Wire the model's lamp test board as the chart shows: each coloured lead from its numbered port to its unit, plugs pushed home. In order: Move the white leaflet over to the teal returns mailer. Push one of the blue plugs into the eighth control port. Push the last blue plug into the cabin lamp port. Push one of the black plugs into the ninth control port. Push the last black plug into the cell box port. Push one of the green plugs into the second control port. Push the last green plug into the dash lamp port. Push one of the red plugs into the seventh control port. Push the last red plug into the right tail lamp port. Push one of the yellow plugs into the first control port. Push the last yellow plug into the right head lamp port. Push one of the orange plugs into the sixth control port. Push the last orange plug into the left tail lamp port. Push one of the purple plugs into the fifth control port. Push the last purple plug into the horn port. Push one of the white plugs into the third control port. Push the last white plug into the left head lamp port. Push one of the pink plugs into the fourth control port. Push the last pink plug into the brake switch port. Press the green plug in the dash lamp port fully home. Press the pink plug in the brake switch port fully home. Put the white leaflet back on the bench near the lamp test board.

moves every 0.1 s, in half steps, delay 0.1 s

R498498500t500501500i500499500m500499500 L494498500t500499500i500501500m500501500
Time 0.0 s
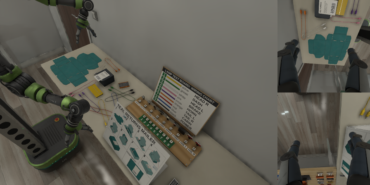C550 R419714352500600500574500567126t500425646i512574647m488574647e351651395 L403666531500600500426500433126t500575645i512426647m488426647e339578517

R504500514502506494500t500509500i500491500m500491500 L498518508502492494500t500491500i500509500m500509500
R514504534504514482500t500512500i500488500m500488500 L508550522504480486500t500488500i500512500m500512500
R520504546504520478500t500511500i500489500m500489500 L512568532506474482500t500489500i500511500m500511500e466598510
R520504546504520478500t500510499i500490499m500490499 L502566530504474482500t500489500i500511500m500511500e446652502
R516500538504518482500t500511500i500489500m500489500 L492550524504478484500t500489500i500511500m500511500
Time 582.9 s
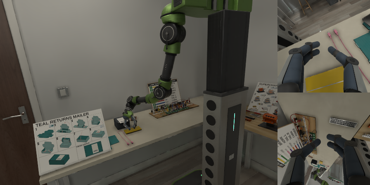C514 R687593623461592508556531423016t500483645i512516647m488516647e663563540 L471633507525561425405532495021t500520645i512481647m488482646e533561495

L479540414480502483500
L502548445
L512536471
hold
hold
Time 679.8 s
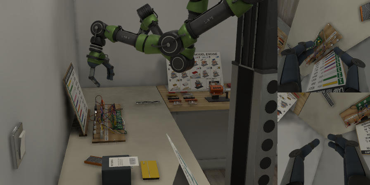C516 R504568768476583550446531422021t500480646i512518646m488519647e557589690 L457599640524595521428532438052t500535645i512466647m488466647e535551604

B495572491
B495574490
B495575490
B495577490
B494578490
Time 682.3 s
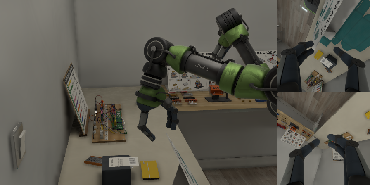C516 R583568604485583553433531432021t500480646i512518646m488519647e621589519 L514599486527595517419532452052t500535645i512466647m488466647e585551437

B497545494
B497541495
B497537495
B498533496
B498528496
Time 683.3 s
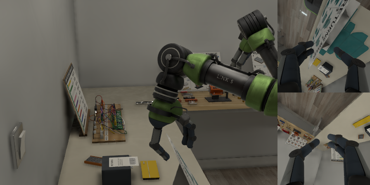C516 R594568573487583554431531435021t500480646i512518646m488519647e629589486 L522599457528595516417532454052t500535645i512466647m488466647e591551406

hold
hold
hold
R503498498
hold
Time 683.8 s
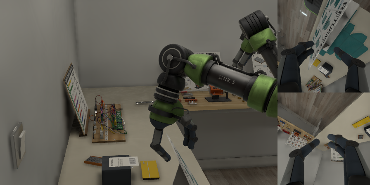C516 R595568572487583554431531435021t500480646i512518646m488519647e630589485 L522599456528595516417532454052t500535645i512466647m488466647e591551405

hold
L503498490500514500500
L503498488500528500500
L504498482500542500500
L506498478500546500500
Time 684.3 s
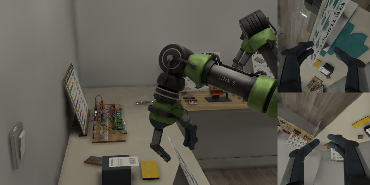C516 R595568571487583554431531435021t500480646i512518646m488519647e630589485 L522599455529595514415532459052t500535645i512466647m488466647e591551404

L505500474500548500500
L505498474500544500500
L505498479500532500500
hold
L502498493500508500500
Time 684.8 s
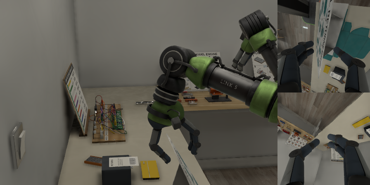C516 R595568571487583554431531435021t500480646i512518646m488519647e630589485 L523599451532595505406532486052t500535645i512466647m488466647e592554402

hold
hold
hold
L507512510
L511526524
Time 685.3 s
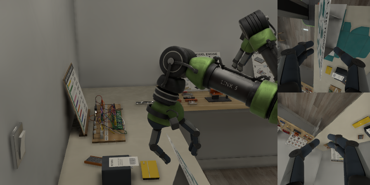C516 R595568572487583554431531435021t500480646i512518646m488519647e630589485 L523599450532595503406532489052t500535645i512465647m488466647e592554402

L515538536
L514542539
L517546530
L519550516
L521552505
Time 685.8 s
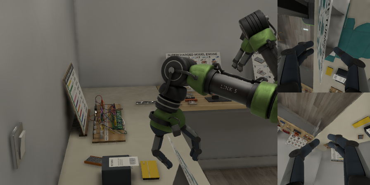C516 R595568572487583554431531435021t500480646i512518646m488519647e630589485 L525607457532595503406533489052t500535645i512466647m488466647e593553405

L522554499
L522554499
L520550500
L516536501
hold
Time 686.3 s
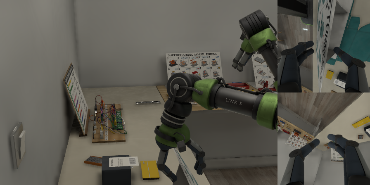C516 R595568571487583554431531435021t500480646i512518646m488519647e630589485 L528618457532595503406533489052t500535645i512466647m488466647e595556404

hold
hold
hold
Lt500496500i500504500m500504500
Lt500495500i500505500m500505500
Li500505500m500505500
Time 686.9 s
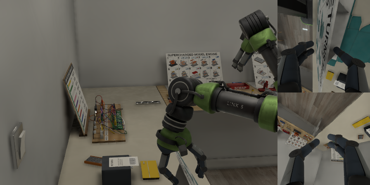C516 R595568571487583554431531435021t500480646i512518646m488519647e630589485 L529620458532595503406532489049t500534645i512467647m488467647e596557404

Lt500495500i500505500m500505500
Lt500495500i500505500m500506500
Lt500495500i500505500
Lt500495500i500505500m500506500
Lt500495500i500505500m500506500
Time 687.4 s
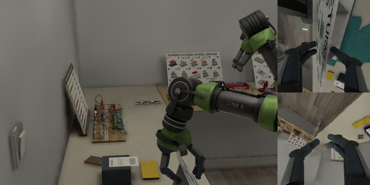C516 R595568571487583554431531435021t500480646i512518646m488519647e630589485 L529620458532595503406532489035t500526645i512474647m488475647e596557404

Lt500495500i500505500m500506500
Lt500495500i500505500m500506500
Lt500495500i500505500m500506500
Lt500495500i500505500m500506500
Lt500495500i500505500m500506500
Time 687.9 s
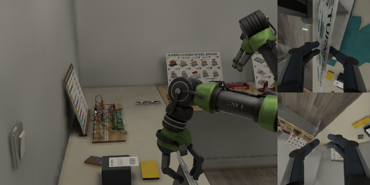C516 R595568571487583554431531435021t500480646i512518646m488519647e630589485 L529620458532595503406532489019t500519645i512481647m488484647e596557404

Lt500495500i500505500m500506500
Lt500495500i500505500m500506500
Lt500495500i500505500m500506500
Lt500495500i500505500m500501499
Lt500495500i500505500m500500499
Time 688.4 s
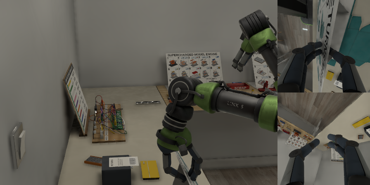C516 R595568571487583554431531435021t500480646i512518646m488519647e630589485 L529619458532595503406532489006t500512645i512488647m488489648e596557404

Lt500495500i500505500
Lt500499500i500502499m500503499
Lt500496497i500505497m500507497
Lt500489493i500511494m500513495
Lt500483490i500515493m500516493
Lm500514494
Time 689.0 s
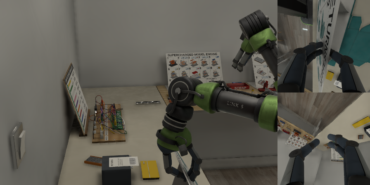C516 R595568571487583554431531435021t500480646i512518646m488519647e630589485 L529620458532595503406532489000t500507644i512491646m488491646e596556404

hold
Li500513495
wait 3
L519488498
L536480501
L548474501
L552472503
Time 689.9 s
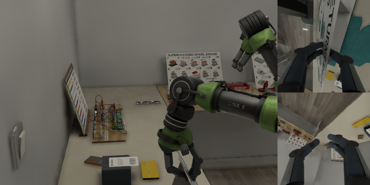C516 R595568572487583554431531435021t500480646i512518646m488519647e630589485 L531619458532595504406533489000t500507644i512492646m488492646e597558404

L554472502
L555474504
L555476504
L554478505
L555480504
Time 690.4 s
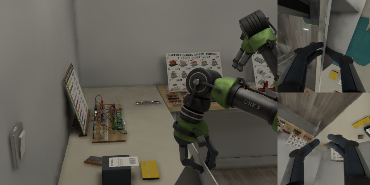C516 R595568571487583554431531435021t500480646i512518646m488519647e630589485 L541614459532595504406532489000t500506644i512492646m488492646e605565402

L551476505t500486493i500513494
L538456501
L523432501
L512414499
L503404498
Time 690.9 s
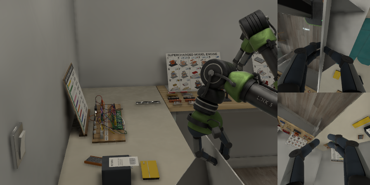C516 R595568571487583554431531435021t500480646i512518646m488519647e630589485 L549608460532595504406532489000t500506643i512492646m488492646e609569402

L502402499
L500406497
L503430498
hold
hold
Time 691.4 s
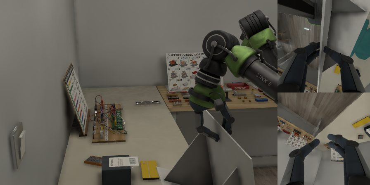C516 R595568572487583554431531435021t500480646i512518646m488519647e630589485 L549590460532595504406532489000t500506643i512492646m488492646e606565404

hold
hold
hold
B500499500
B500497500
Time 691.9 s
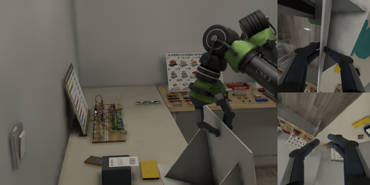C516 R595568571487583554431531435021t500480646i512518646m488519647e630589485 L549589460532595503406532489000t500506643i512492646m488492646e606564405

B500494500
B500490500
B500486500
B500482500
B501479500
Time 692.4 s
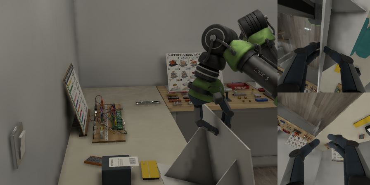C516 R594567575487583554431532435021t500480646i512518646m488519647e629589489 L549589463532595504406532489000t500506643i512492646m488492646e605564409

Li500514493m500514493 B501475500
B501472500
B500469500
B500466500
B500463499
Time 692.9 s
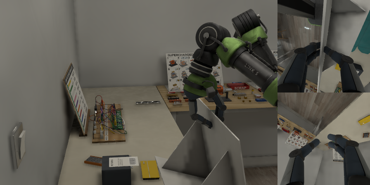C516 R593568588487583554431532435021t500480646i512518646m488519647e628589502 L547589477532595504406532489000t500506643i512492646m488492646e604564422

B501459499
B501457500
B501454500
B501451500
B501448500
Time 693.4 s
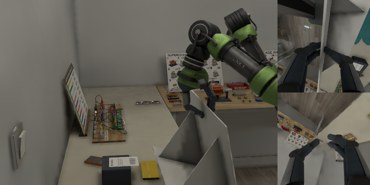C516 R591568609487583554431531435021t500480646i512518646m488519647e626589523 L545589498532595503406532489000t500506643i512492646m488492646e602564443

B501447500
Lt500487494 B501445499
B501442499
B501440500
B501439500
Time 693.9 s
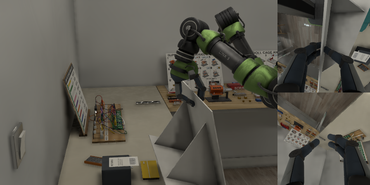C516 R588568637487583554431531435021t500480646i512518646m488519647e623589550 L543589525532595503406532489000t500506644i512492646m488492646e599564470

B501438500
B501436500
B501435500
B502434499
B502433499
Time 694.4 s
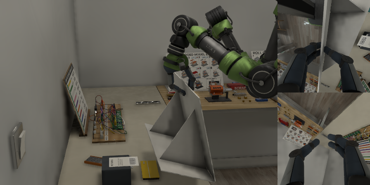C516 R585568669487583554431531435021t500480646i512518646m488519647e620589582 L539589557532595503406532489000t500506644i512492646m488492646e595564502

B501432500
B501432500
B501432500
B501432499
B501432500
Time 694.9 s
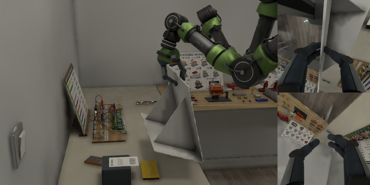C516 R581568704487583554431531435021t500480646i512518646m488519647e616589617 L536589592532595503406532489000t500506644i512492646m488492646e592564537

B501433500
B501433500
B501434499
B502435500
B502437500
